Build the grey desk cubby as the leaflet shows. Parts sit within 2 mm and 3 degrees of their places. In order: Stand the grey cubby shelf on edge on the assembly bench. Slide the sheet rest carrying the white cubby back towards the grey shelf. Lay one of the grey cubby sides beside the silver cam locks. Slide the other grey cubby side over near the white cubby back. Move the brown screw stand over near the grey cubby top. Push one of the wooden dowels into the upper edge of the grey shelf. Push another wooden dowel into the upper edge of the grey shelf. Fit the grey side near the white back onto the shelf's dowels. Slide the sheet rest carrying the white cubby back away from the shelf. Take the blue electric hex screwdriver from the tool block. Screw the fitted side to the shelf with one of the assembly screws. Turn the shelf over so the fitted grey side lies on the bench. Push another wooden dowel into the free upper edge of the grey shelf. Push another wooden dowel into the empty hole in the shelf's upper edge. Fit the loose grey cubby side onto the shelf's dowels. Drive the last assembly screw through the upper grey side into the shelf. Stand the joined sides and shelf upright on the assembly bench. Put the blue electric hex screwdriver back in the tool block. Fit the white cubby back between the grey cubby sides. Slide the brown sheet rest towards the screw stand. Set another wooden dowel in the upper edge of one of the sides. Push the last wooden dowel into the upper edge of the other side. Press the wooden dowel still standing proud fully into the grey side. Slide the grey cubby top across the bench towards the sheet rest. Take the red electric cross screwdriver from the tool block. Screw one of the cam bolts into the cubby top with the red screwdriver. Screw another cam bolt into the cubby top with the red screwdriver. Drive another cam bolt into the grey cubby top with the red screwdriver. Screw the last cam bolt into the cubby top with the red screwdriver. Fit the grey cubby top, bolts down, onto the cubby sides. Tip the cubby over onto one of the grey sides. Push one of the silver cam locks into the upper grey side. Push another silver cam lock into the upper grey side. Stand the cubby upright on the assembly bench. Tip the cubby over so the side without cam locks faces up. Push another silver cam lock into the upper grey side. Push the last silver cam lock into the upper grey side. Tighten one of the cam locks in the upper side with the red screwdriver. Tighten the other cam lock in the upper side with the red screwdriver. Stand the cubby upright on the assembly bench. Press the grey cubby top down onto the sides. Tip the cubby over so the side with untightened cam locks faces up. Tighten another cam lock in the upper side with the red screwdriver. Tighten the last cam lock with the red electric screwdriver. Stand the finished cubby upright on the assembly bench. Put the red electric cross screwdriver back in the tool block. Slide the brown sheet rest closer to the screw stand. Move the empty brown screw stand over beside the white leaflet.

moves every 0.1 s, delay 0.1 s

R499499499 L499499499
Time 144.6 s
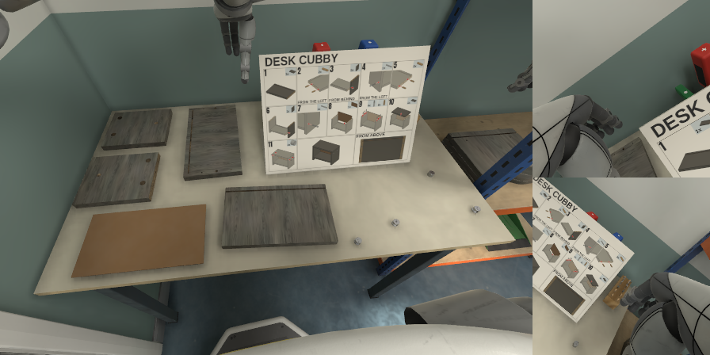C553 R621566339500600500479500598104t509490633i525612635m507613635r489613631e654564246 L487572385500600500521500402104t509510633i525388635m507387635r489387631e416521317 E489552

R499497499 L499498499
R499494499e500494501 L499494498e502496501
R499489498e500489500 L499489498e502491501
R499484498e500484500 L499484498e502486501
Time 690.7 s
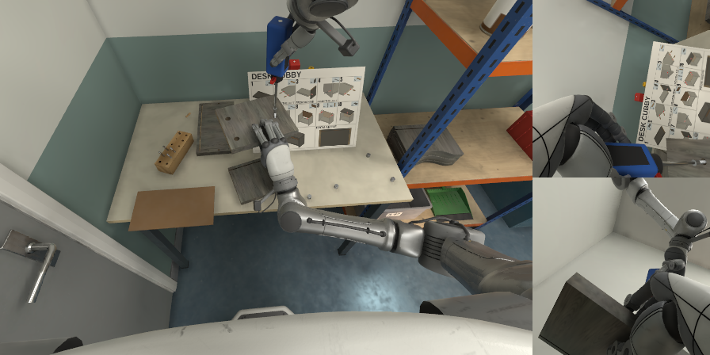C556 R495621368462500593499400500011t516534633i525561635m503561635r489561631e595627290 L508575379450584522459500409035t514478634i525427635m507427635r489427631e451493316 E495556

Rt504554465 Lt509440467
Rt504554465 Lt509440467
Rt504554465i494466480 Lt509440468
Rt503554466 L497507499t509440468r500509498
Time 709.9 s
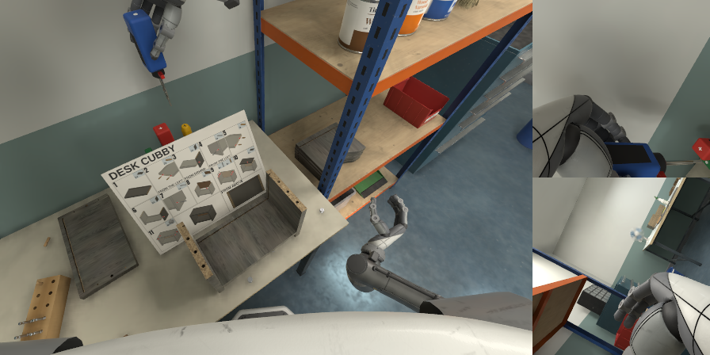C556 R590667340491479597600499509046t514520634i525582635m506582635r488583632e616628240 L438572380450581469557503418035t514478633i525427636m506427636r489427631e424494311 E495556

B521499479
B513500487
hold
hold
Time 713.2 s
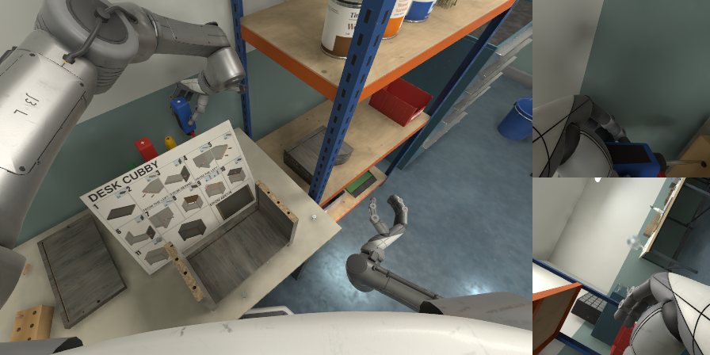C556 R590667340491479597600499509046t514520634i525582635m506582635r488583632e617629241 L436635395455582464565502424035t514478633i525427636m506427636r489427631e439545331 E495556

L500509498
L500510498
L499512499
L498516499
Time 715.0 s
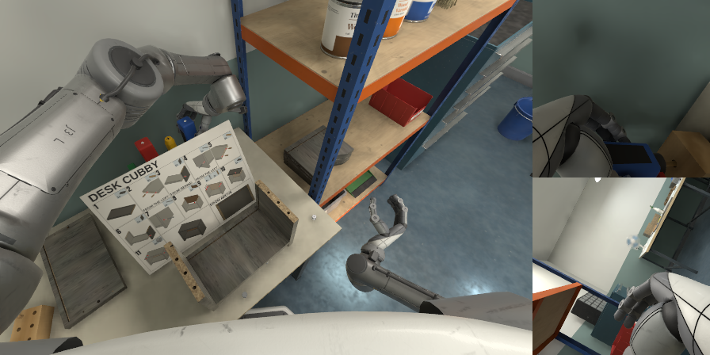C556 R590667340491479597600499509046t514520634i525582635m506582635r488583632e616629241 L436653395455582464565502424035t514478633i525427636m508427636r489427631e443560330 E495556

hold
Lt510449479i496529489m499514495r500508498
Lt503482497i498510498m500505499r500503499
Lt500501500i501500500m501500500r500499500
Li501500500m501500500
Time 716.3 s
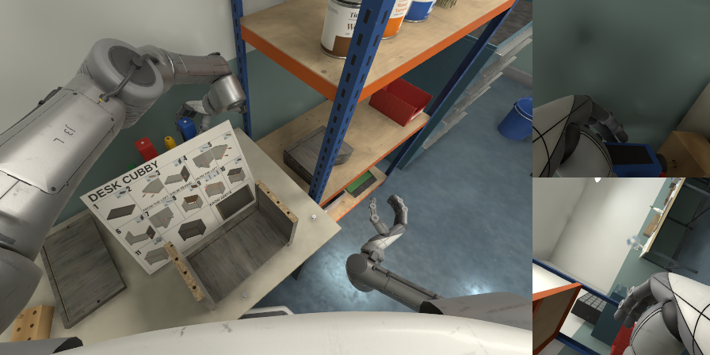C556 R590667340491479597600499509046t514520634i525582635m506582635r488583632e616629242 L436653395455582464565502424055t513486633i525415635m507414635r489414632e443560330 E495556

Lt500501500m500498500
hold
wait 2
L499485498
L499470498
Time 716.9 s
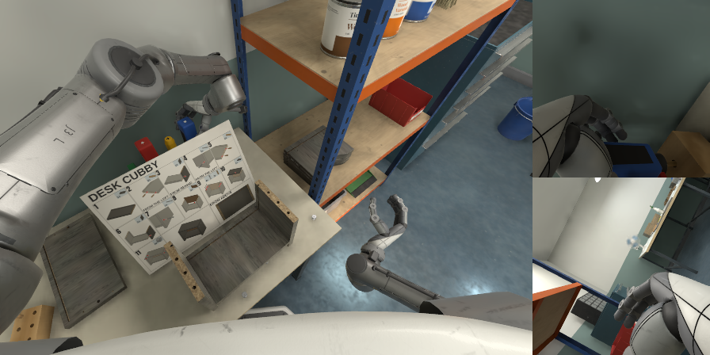C556 R590667340491479597600499509046t514520634i525582635m506582635r488583632e616629242 L436653395455582463565501424060t512487634i525411635m507411635r489411632e443560330 E495556

L499456499
L499450498
L499446496
L499447493
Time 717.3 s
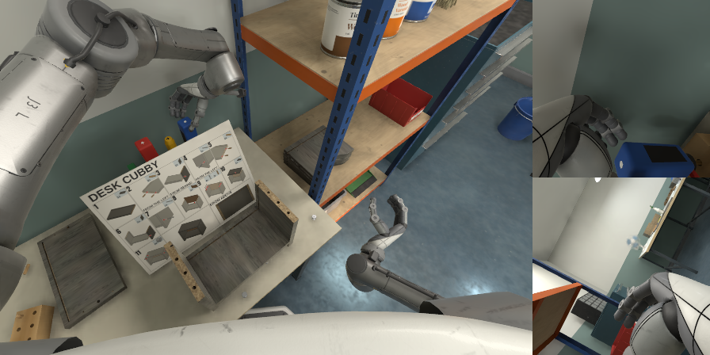C556 R590667340491479597600499509046t514520634i525582635m506582635r488583632e616629242 L436635395455582464565502424060t512487634i525411635m507411635r489411632e438546331 E495556

L500448489
L500449485
L501452478
L502457470
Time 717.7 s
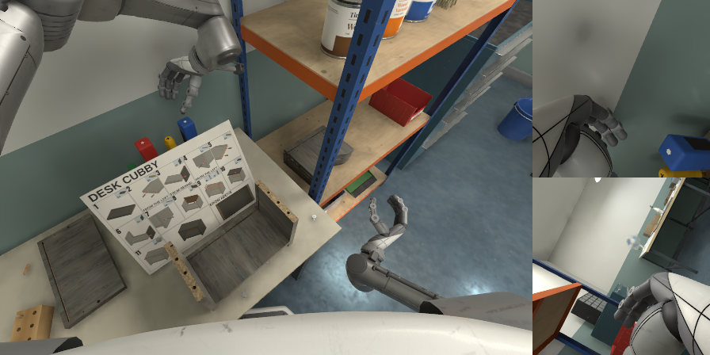C556 R590667340491479597600499509046t514520634i525582635m506582635r488583632e616629242 L437614390455582464565502424060t512487634i525411635m507411635r489411632e433528329 E495556

L503467461
L503477454
L503486449
L503492448
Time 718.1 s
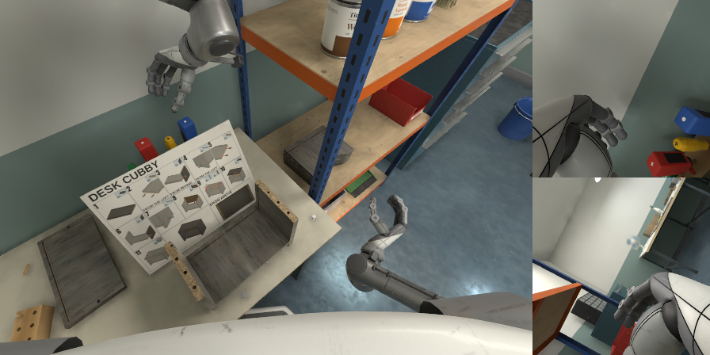C556 R590667341491479597600499509046t514520634i525582635m506582635r488583632e616629242 L438602374455582465564502424060t512487634i525411635m507411635r489410632e426512324 E495556

L503495449
L503496452
L503496458
L502497466
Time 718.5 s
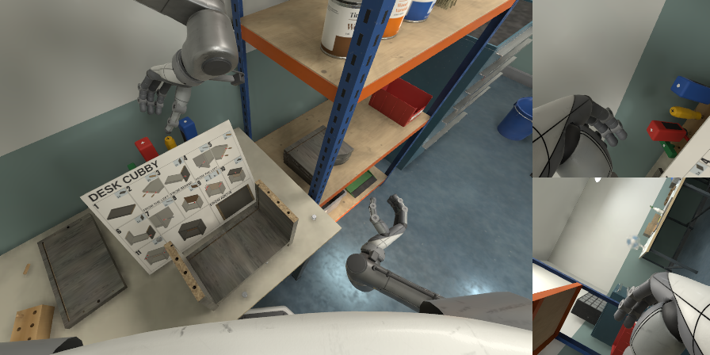C556 R590667341491479597600499509046t514520634i525582635m506582635r488583632e616629242 L440600355455582465564502424060t512487634i525411635m507411635r489411632e421503319 E495556

L501498480
L500499492
hold
hold
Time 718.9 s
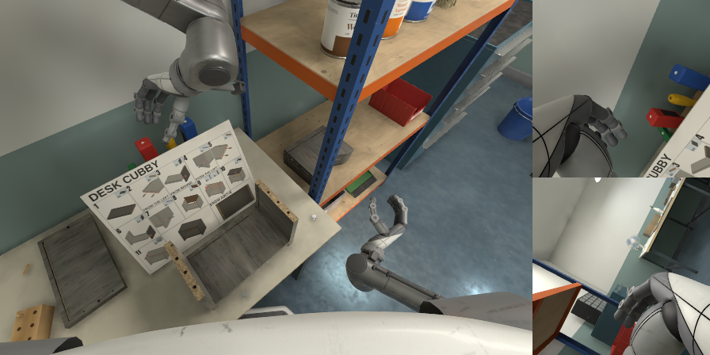C556 R590667341491479597600499509046t514520634i525582635m506582635r488583632e616629242 L441599348455582464565502424060t512487634i525411635m507411635r489410632e420501318 E495556

hold
hold
L498500498
hold
hold
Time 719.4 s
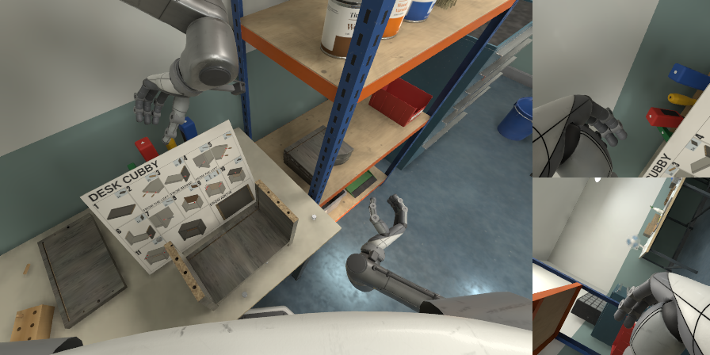C556 R590667341491479597600499509046t514520634i525582635m506582635r488583632e616629242 L441599348455582464565502424060t512487634i525411635m507411635r489410632e420501318 E495556

hold
B500498501
B498492507
B494482516
B490472526
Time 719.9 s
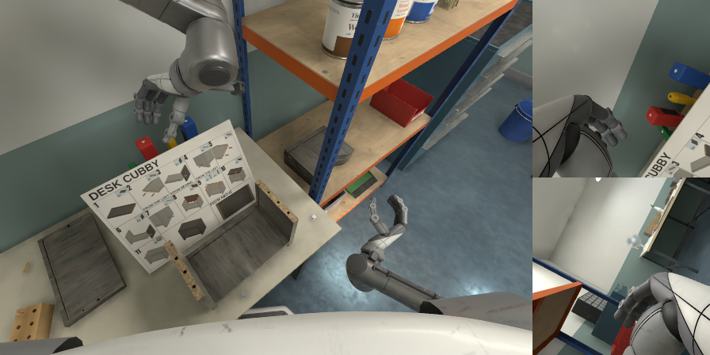C556 R591667340491479597600499509046t514520634i525582635m506582635r488583632e617629241 L441599348456582463565501424060t512487634i525411635m507411635r489410632e421501319 E495556

B487463534
B484456541
L503499498 B482449547
B481442554
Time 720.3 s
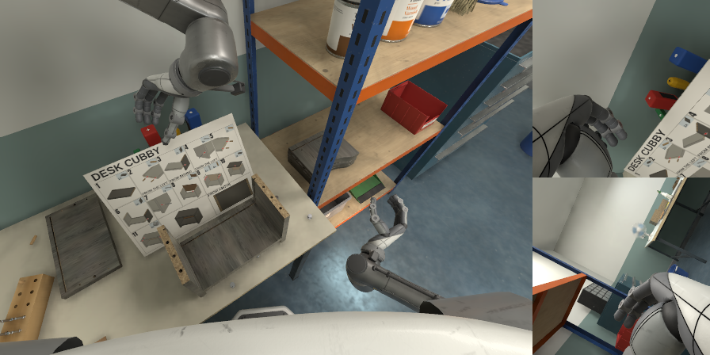C556 R591667340491479597600499509046t514520634i525582635m506582635r488583632e615629241 L441599348455582464565501424060t512487634i525411635m507411635r489410632e420501320 E495556

B480437559
B479434561
B478432562
B477431563
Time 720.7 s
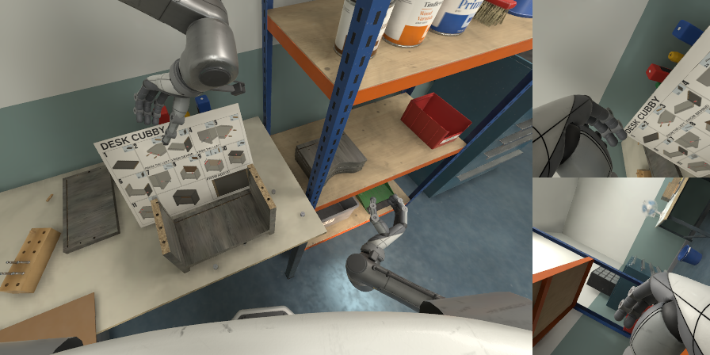C556 R590667341491479597600499509046t514520634i525582635m506582635r488583632e614629240 L441599348456582463565501424060t512487634i525411635m507411635r489410632e419502321 E495556

B478432563
B479434561
B480438557
B481444552
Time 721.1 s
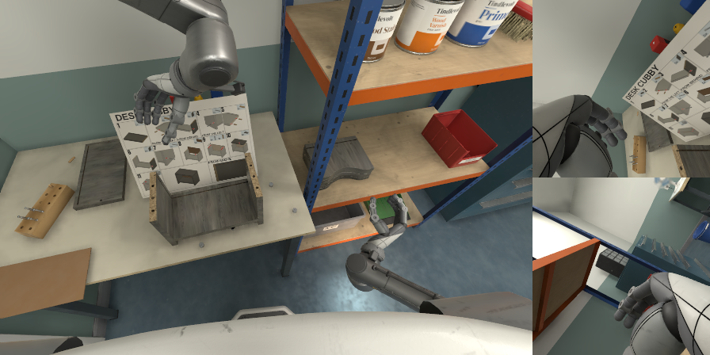C556 R590667341491479597600499509046t514520634i525582635m506582635r488583632e613629241 L441599348455582464565502424060t512487634i525411635m507411635r489410632e419502322 E495556

B483450547
B486458539
B488465532
B491475524
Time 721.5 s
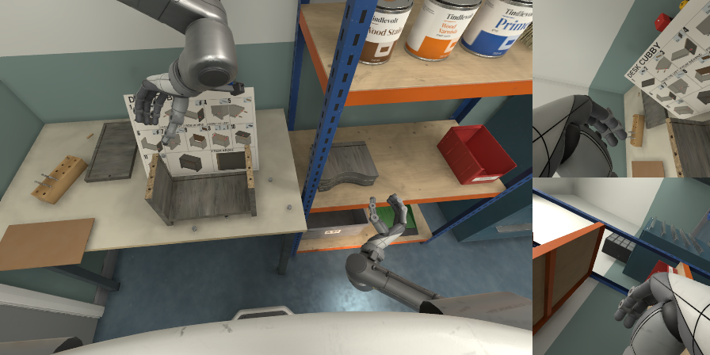C556 R590667341491479597600499509046t514520634i525582635m506582635r488583632e614629242 L440599348455582464565502424060t512487634i525411635m507411635r489410632e418502320 E495556

B494485515
hold
hold
hold
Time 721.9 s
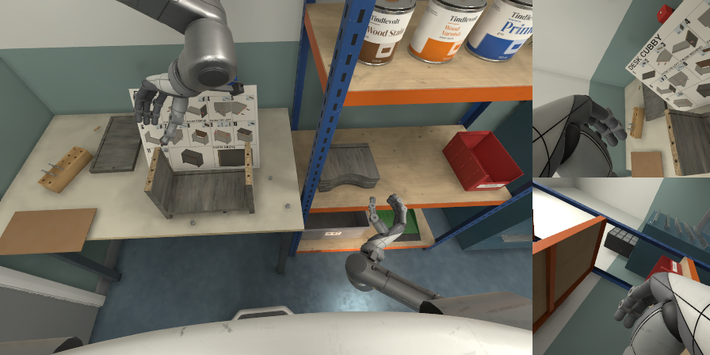C556 R589667341491479597600499509046t514520634i525582635m506582635r488583632e615629242 L440599348455582464565502424060t512487634i525411635m507411635r489410632e419502318 E495556

hold
hold
hold
hold
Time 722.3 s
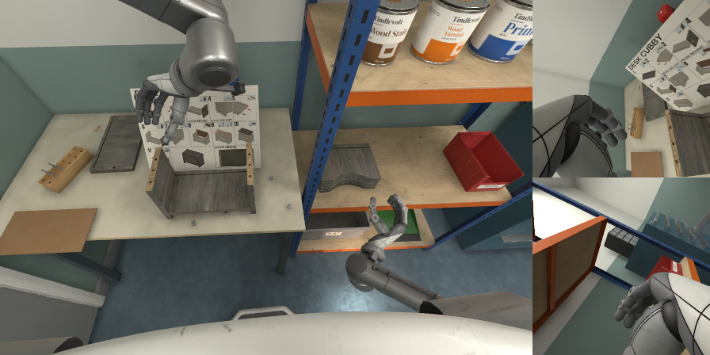C556 R590667341491479597600499509046t514520634i525582635m506582635r488583632e616629242 L441599348455582464565502424060t512487634i525411635m507411635r489410632e420502318 E495556

hold
hold
L492507491502496496500t500497500i500502500m500502500r500502500
L485514482505492493500t501494500i500505500m500505500r500505500
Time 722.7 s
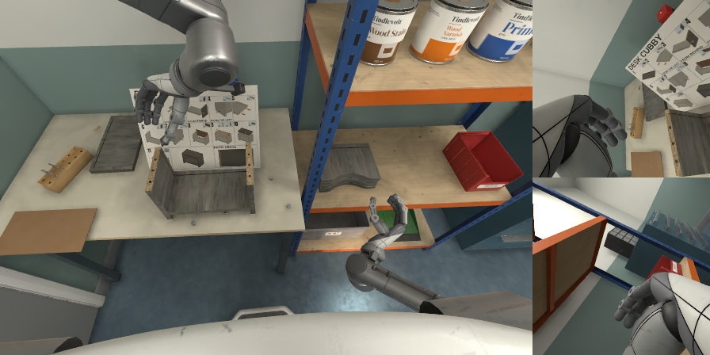C556 R590667341491479597600499509046t514520634i525582635m506582635r488583632e616629242 L441600348456582464565501424060t512487634i525411635m507411635r489411632e420502318 E495556

L479520474507489490500
L476523471508487488500t501495500i500505500m500505500r500505500
L475525469508486487500t500494500i500504500m500502500
L475525470508486488500t502477496i499513498m499507499
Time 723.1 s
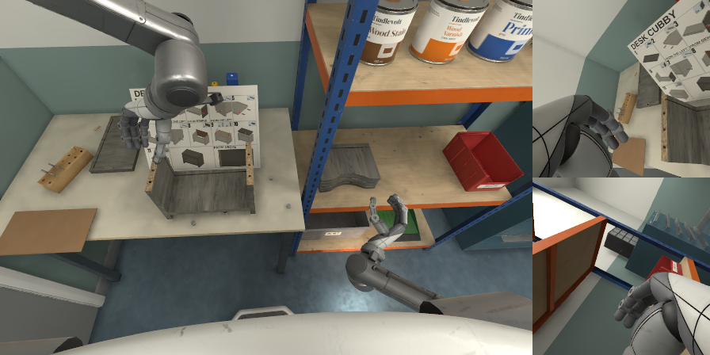C556 R590667341491479597600499509046t514520634i525582635m506582635r488583632e616629242 L433609338474591467577498436048t513481634i525417635m507417635r489416632e408504315 E495556

L475525470507486488500t500500501i500501500m500501500
L476525469507486488500t499505501
L476525469508487487500
L476525469508487488500m500499500
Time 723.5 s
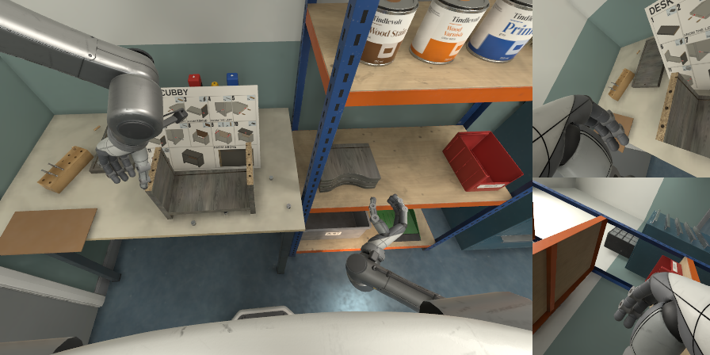C556 R590667341491479597600499510046t514520634i525582635m506582635r488583632e617629242 L425620325497597474587490451042t514477634i525420635m507419635r489417632e391510308 E495556

L475526469508486488500i500499500e462515473
L476526469508486488500t500501500
L477526469508486488500
L477525469508487488500
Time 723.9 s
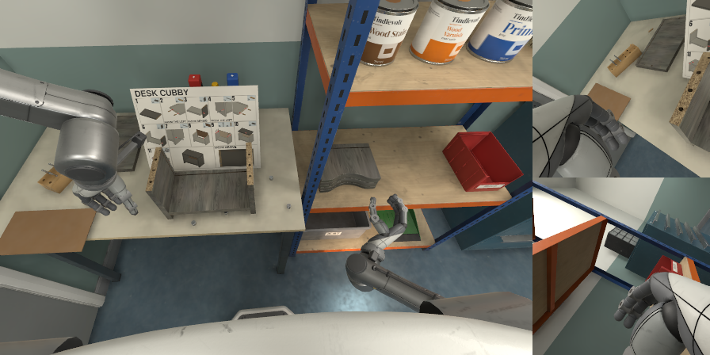C556 R590667341491479597600499510046t514520634i525582635m506582635r488583632e617629242 L416631314518598487592479467045t514480634i525419635m507418635r489417632e374516296 E495556

L476525468508486488500
L475525469508486488500e464521449
L473523472508486488500e466520441
L471521475508486488500
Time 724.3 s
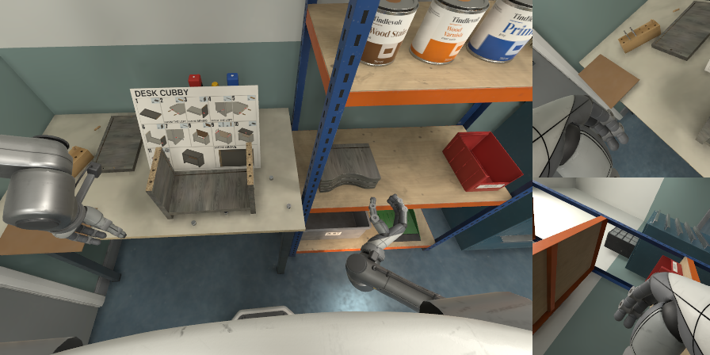C556 R590667341490479597600499510046t514520634i525582635m506582635r488583632e617629242 L407642302536593504592466482046t514480634i525418635m507418635r489417632e359524278 E495556

L469517478508487488500
L466515481508486488500e483503438
L463512483508486488500
L462511484508486488500
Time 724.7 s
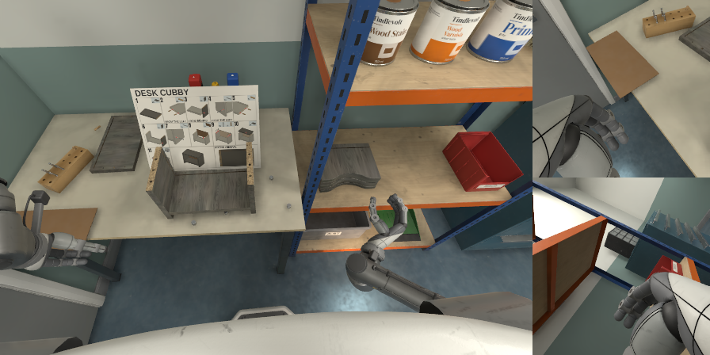C556 R591667341491479597600499509046t514520634i525582635m506582635r488583632e617629243 L394649295549584522587451495046t514480634i525418635m507418635r489417632e349528253 E495556

L462511486508486488500
L463512486508486488500
L463511486508486488500
L463511485508486488500
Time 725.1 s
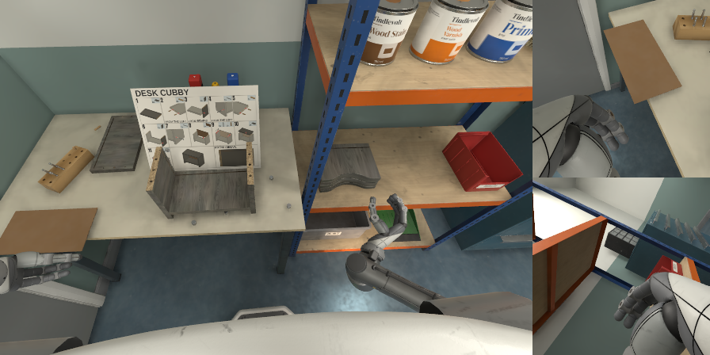C556 R591667341490479597600499510046t514520634i525582635m506582635r488583632e617629243 L379653290556571542577436505046t514480634i525418635m507418635r489417632e348527236 E495556

L463511485508486488500
L464511485508486489500
L465512487508486489500e497512499
L466513488508486489500e497517502
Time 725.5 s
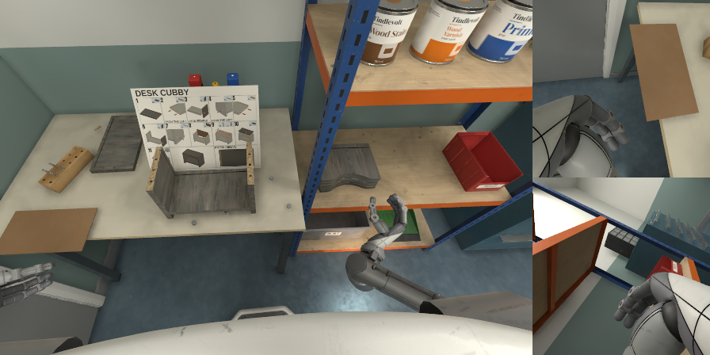C556 R591667341491479597600499509046t514520634i525582635m506582635r488583632e617629243 L364658285557556561563423511046t514480634i525418635m507418635r489417632e348529233 E495556

L469515492508486489500
L472516496508485489500
L476519501508484489500
L478521504507484490500
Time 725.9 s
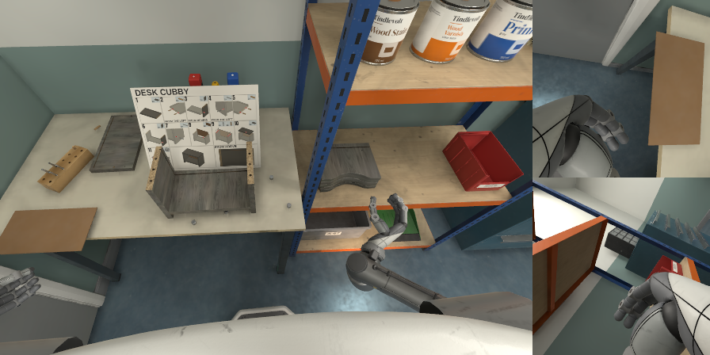C556 R591667341491479597600499509046t514520634i525582635m506582635r488583632e617629243 L350663283551539577547413513046t514480634i525418635m507418635r489417632e346537235 E495556

L480523506507484491500
L481523507507484491500
L482523508507483491500
L482523509507483490500
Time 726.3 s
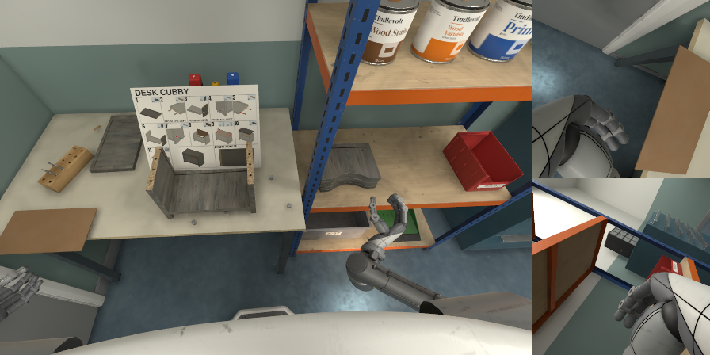C556 R591667341491479597600499509046t514520634i525582635m506582635r488583632e617628243 L341673286536524590531406512046t514480634i525418635m507418635r489417632e346551240 E495556

L482524509507483490500
L482524509506483491500
L482523509506483491500
L483522509507484491500
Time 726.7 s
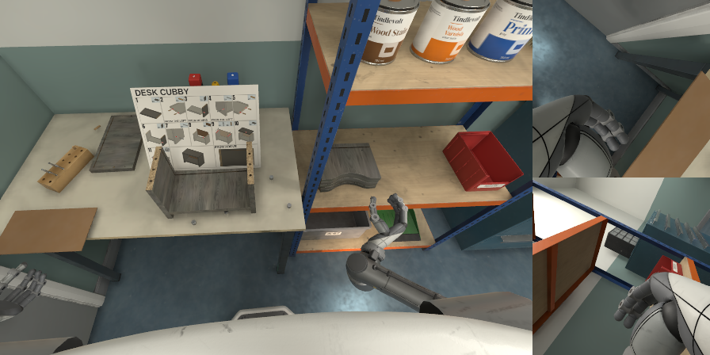C556 R591667341491479597600499509046t514520634i525582635m506582635r488583632e617628243 L332682290517511598515402508046t514480634i525418635m507418635r489417632e348567243 E495556

L485520508506485491500
L488517507505487493500
L490513506503490495500
L493509504502493496500
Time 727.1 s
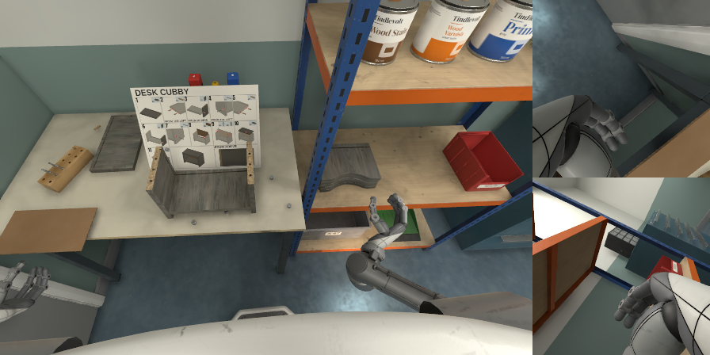C556 R591667341491479597600499509046t514520634i525582635m506582635r488583632e617628243 L325690294499501600503400501046t514480634i525418635m507418635r489417632e351580243 E495556

L497504502501496498500
hold
L501499500500499500500
hold
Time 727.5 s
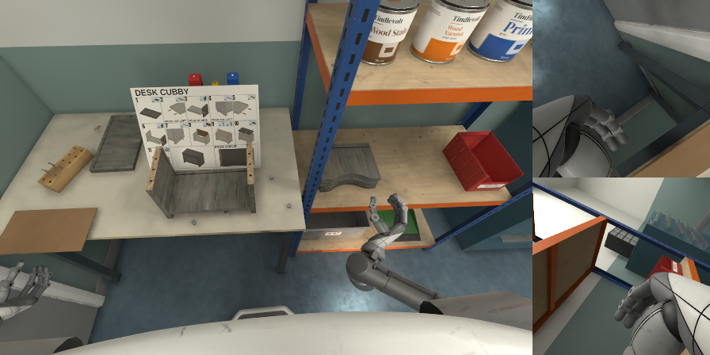C556 R591667341491479597600499509046t514520634i525582635m506582635r488583632e617628243 L323692294494500600500400500046t514480634i525418635m507418635r489417632e352584243 E495556

L501499502
L499498513
L497497525
L497497529
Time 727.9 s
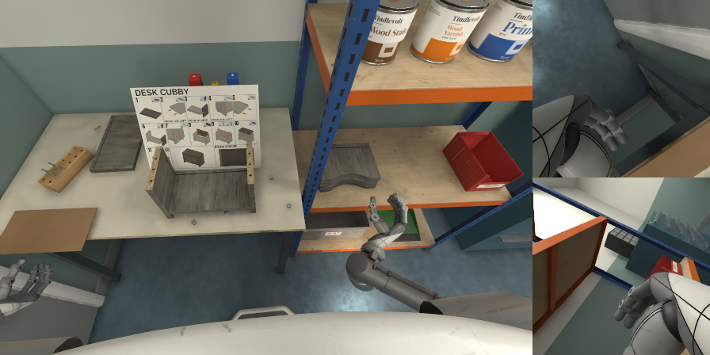C556 R591667341491479597600499509046t514520634i525582635m506582635r488583632e617629243 L322692298493500600500400500046t514480634i525418635m507418635r489417632e352584244 E495556

L499498526
L500499520
L501499514
L500498507
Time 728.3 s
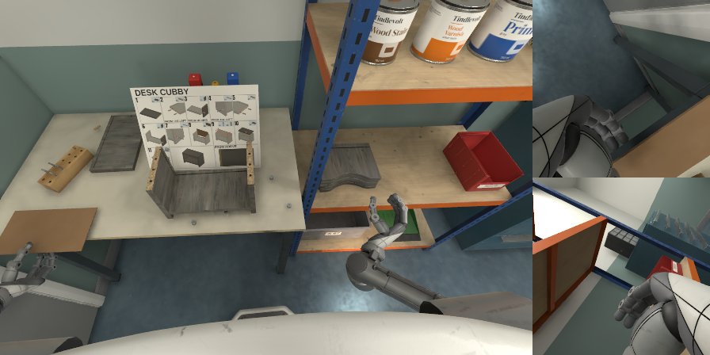C556 R591667341491479597600499509046t514520634i525582635m506582635r488583632e617628243 L322691308494500600500400500046t514480634i525418635m507418635r489417632e354585249 E495556

L500498502
hold
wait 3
L502498499
hold
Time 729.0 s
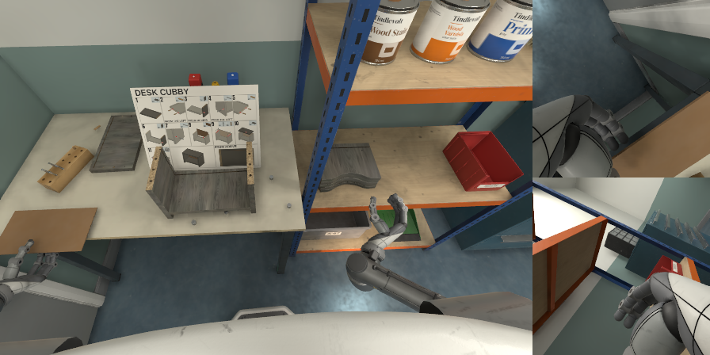C556 R591667341491479597600499509046t514520634i525582635m506582635r488583632e617628243 L321691309494500600500400500046t514480634i525418635m507418635r489417632e354585250 E495556

L502498499
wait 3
Lt501496500i500503500m500503500r500504500
Lt501495500i500505500m500505500r500505500
Lt501495500r500505500
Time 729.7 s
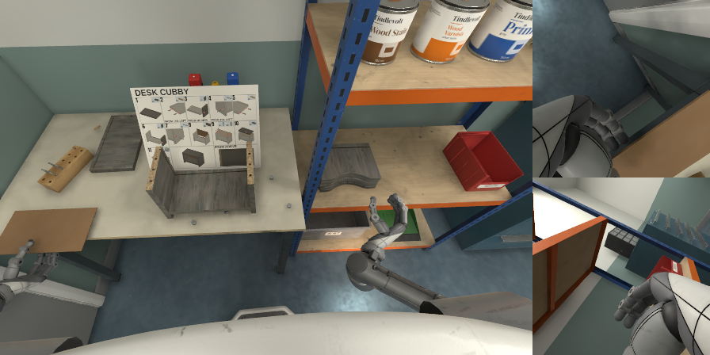C556 R591667341491479597600499509046t514520634i525582635m506582635r488583632e617628243 L322691309494500600500400500045t514479634i525419635m507419635r489418632e354585250 E495556

Lt501495500i500505500m500505500r500506500
Lt501496500i500505500m500505500r500505500
Lt501496500i500505500m500505500r500506500
Lt501496500i500505500m500505500r500506500
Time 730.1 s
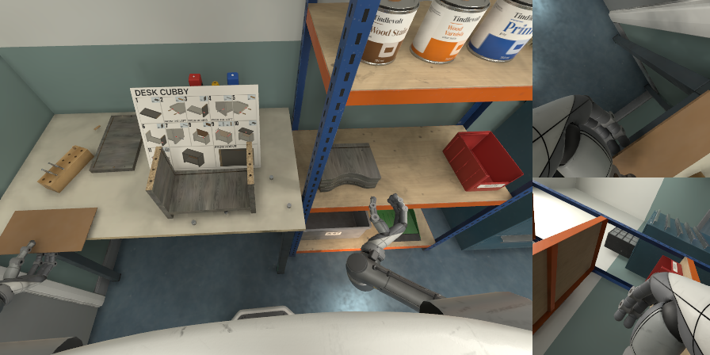C556 R591667341491479597600499509046t514520634i525582635m506582635r488583632e617628243 L322691309494500600500400500032t515473634i525426635m507425635r489426632e354585250 E495556

Lt501496500i500505500m500505500r500506500
Lt501496500i500505500m500505500r500506500
Lt501496500i500505500m500505500r500506500
Lt501496500i500505500m500505500r500506500
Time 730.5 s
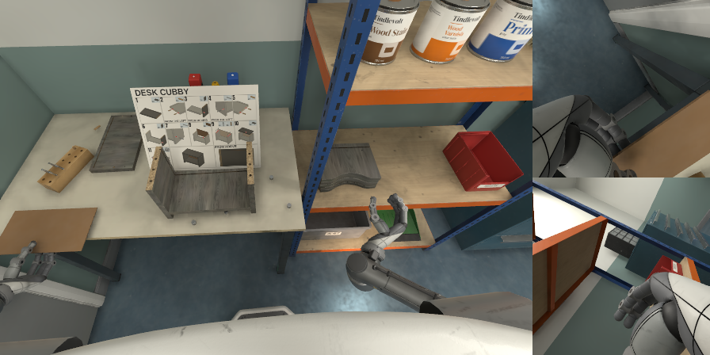C556 R591667341491479597600499509046t514520634i525582635m506582635r488583632e617628243 L322691309494500600500400500021t515469634i525432635m507432635r489433632e354585250 E495556

Lt501496500i500505500m500505500r500506500
Lt501496500i500505500m500505500r500506500
Lt501496500i500505500m500505500r500506500
Lt501496500i500505500m500505500
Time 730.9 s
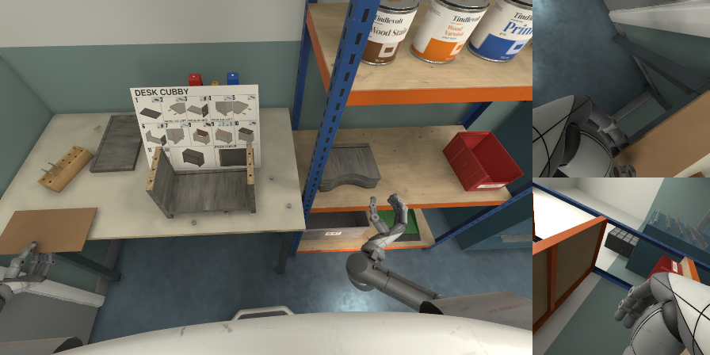C556 R591667341491479597600499509046t514520634i525582635m506582635r488583632e617628243 L322691309494500600500400500010t516464634i525438636m507438635r489440632e354585250 E495556

Lt501496500i500506500m500505500r500501499
Lt501496500m500504500
Lt500499500i500502500m500501500r500501499
Lt502478491i497512494m499506496r500503499
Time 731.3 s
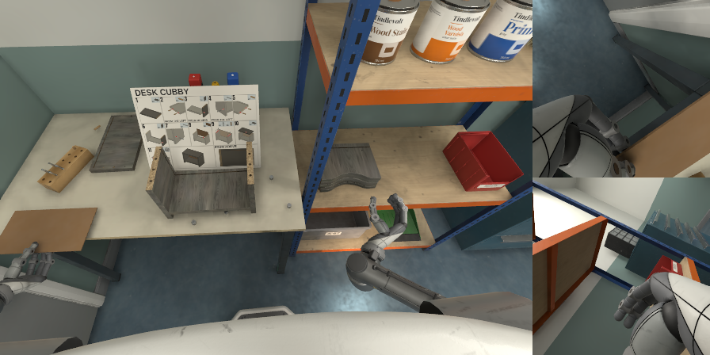C556 R591667341491479597600499509046t514520634i525582635m506582635r488583632e617628243 L322691309494500600500400500001t517460635i525443636m507443636r489443631e354585250 E495556

Lt506458475i494524486m499513492r500506498
Lt509446460i492532479m499517489r500508496
Lt509448462r500508496
Lt508449462i492533480m498518490
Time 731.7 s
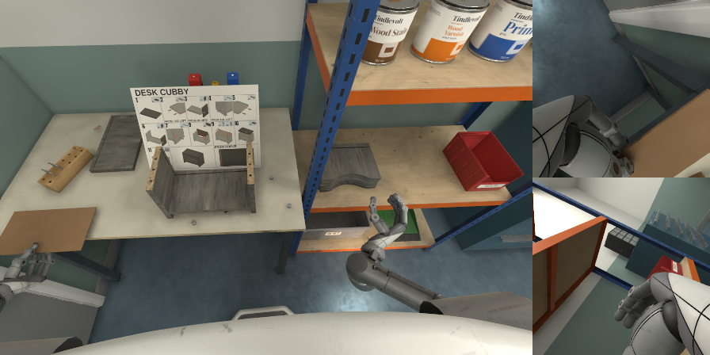C556 R591667341491479597600499509046t514520634i525582635m506582635r488583632e617628243 L322691309494500600500400500000t517457633i525444635m507444635r489444631e354585250 E495556

Lt508449463
Lt508449463
Lt508449463i492533479
Lt508449463
L501494499t508449463
